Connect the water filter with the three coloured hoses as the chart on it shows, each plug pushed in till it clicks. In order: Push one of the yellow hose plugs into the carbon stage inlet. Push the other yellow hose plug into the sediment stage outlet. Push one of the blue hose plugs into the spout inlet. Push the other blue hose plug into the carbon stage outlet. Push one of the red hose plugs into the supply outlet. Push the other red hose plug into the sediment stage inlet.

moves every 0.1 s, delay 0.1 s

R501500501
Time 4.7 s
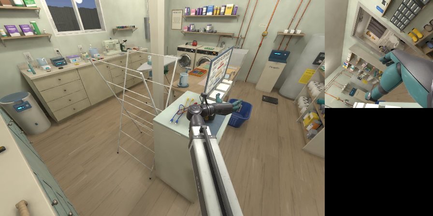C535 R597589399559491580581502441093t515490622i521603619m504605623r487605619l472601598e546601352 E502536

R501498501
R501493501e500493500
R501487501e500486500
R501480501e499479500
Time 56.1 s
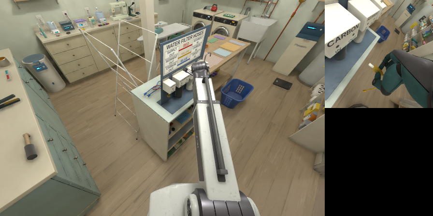C548 R564645416484598488573520566000t519536604i519560604m507532570r492529564l483531556e553594377 E500549

hold
hold
hold
hold
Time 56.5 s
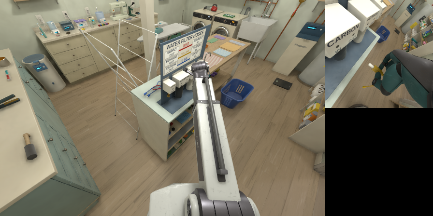C548 R564645416484598488573520566000t519536604i519560604m507532570r492529564l483531556e553594377 E500549

hold
hold
hold
hold
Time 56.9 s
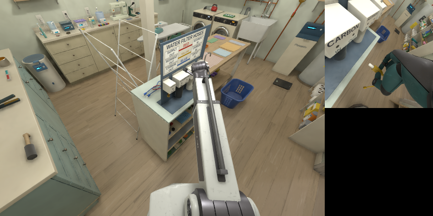C548 R564645416484598488573520566000t519536604i519560604m507532570r492529564l483531556e553594377 E500549

Rt500512493i502489494
hold
hold
hold
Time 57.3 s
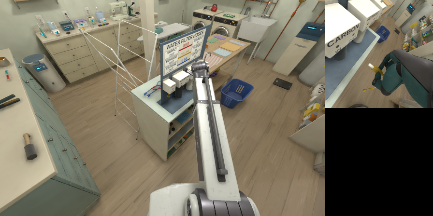C548 R564645416484598488573520566000t518536604i519560604m507532570r492529564l483531556e553594377 E500549

hold
hold
hold
hold
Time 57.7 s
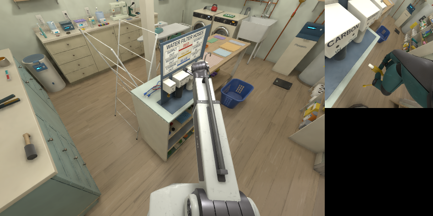C548 R564645416484598488573520566000t518536604i519560604m507532570r492529564l483531556e553594377 E500549

hold
hold
hold
hold
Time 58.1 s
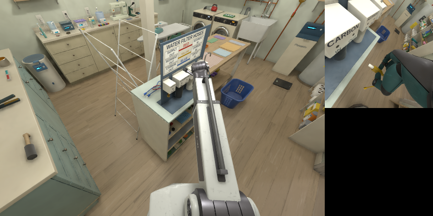C548 R564645416484598488573520566000t518536604i519560604m507532570r492529564l483531556e553594377 E500549

hold
hold
hold
hold
